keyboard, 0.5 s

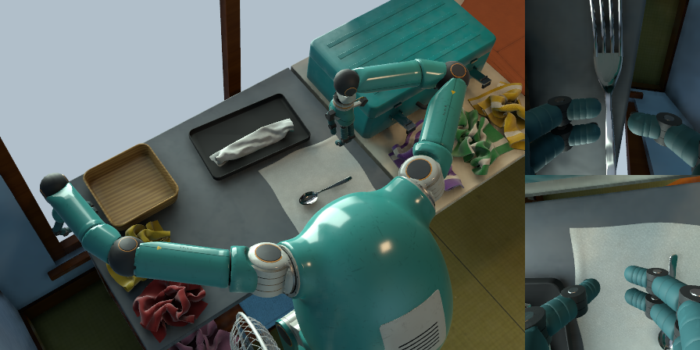R 258 1583 1116, 1 100 -3, 52 -3 -86, 22, tips 0 -20 146, 12 19 147, -12 19 147. L -487 1667 847, 4 100 4, -78 5 -62, 21, tips 0 21 130, 12 -17 131, -12 -17 130. Base. Camera 2466, 2 85 52, 100 -2 0

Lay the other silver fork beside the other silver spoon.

L> d4 f1 w3 i1 q3 l1 x3 thumb 0 -1 0 index 0 -1 0
